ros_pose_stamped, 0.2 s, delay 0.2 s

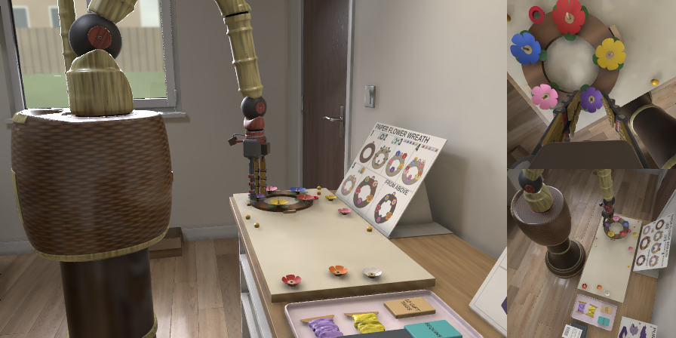R 494 46 62, 1 0 -100, -70 -71 0, 47. Base. Camera -34 -1180 445, 38 90 -22, 92 -39 -2
pose: {position: {x: 0.4936, y: 0.0455, z: 0.0624}, orientation: {x: -0.925, y: 0.379, z: -0.004, w: 0.001}}
gripper: {position: 0.0467}
base: {forward: 0.0000, left: 0.0000, turn_left: 0.000}

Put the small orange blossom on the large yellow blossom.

pose: {position: {x: 0.4934, y: 0.0456, z: 0.0633}, orientation: {x: -0.925, y: 0.379, z: -0.005, w: 0.001}}
gripper: {position: 0.0639}
base: {forward: -0.0001, left: -0.0002, turn_left: 0.000}
